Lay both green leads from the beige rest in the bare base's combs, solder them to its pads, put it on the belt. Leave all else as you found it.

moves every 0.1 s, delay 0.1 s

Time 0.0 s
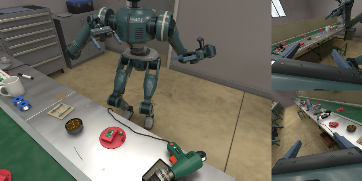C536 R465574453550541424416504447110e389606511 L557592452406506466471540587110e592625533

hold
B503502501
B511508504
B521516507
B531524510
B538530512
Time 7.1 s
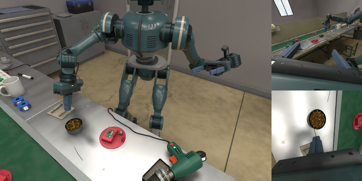C536 R424621380488592462462461416000e396595466 L578592417409506459465540585110e606625501

R550495476499498500500
R551498477499498500500
R551500477500498500500
R550502476e539498471
R550504476499498500500e540499475
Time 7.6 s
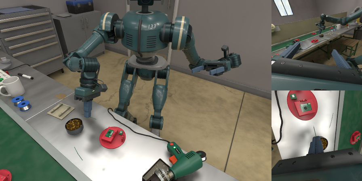C536 R450619368489592462465460415000e412593448 L578592417409506459465540585110e606625501

R549508477
R547510478
R541510481500499500500
R534509484
R524507489499499500500
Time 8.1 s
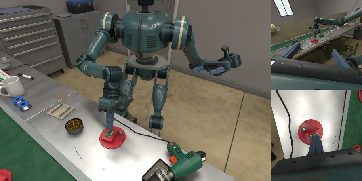C536 R473623356490591461467460415000e433591436 L578592417409506459465540585110e606625501

R516504493499499499500
R508502497
hold
hold
hold
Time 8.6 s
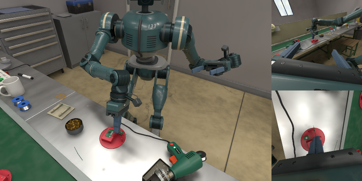C536 R479625354491591460467459415000e440590434 L578592417409506459465540585110e606625501

R501507497500500501500
R502512495
R503513495500500501500
R501511497
R500509499
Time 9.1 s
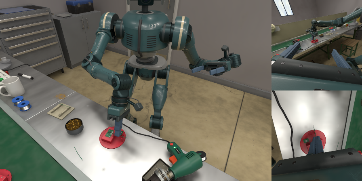C536 R480629352489591460468459415000e442591434 L578592417409506459465540585110e606625501

R500508500
hold
R500502500
hold
hold
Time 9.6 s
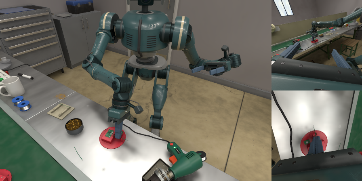C536 R480632352489591460468459415000e442592434 L578592417409506459465540585110e606625501

R500500500500500500514 L500500500500500500470
hold
hold
hold
hold
